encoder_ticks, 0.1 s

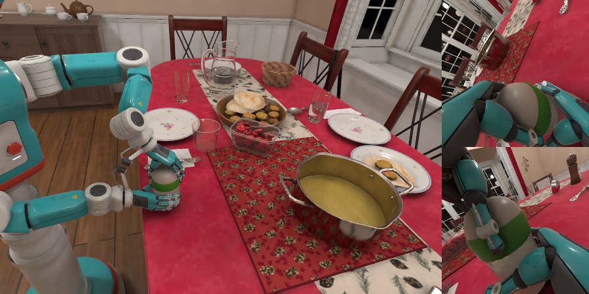R joints 37 -9 -65 61 -60 -17 171, 379 197 804, 17 97 -17, 98 -17 0, 63, tips 10 -13 78, 14 75 79, 3 76 80, -8 76 77, -19 74 64. L joints 105 56 -115 117 47 -73 97, 383 192 848, 0 0 -100, -91 -42 0, 63, tips 10 9 81, 14 -68 82, 2 -66 83, -9 -63 81, -19 -63 70. Torso joints 290. Camera 704 -182 1298, -35 73 -58, 88 47 7
2474,1948,1314,2742,1360,1858,3991,63,10,-13,78,14,75,79,3,76,80,-8,76,77,-19,74,64,3246,2690,743,3381,2584,1218,3157,63,10,9,81,14,-68,82,2,-66,83,-9,-63,81,-19,-63,70,290

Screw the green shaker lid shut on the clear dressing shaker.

2474,1947,1313,2743,1361,1857,3990,63,10,-13,78,14,74,79,3,76,80,-9,76,77,-18,73,64,3242,2689,741,3380,2581,1221,3159,51,11,-32,77,12,-39,83,4,-47,81,-7,-52,81,-18,-63,71,289
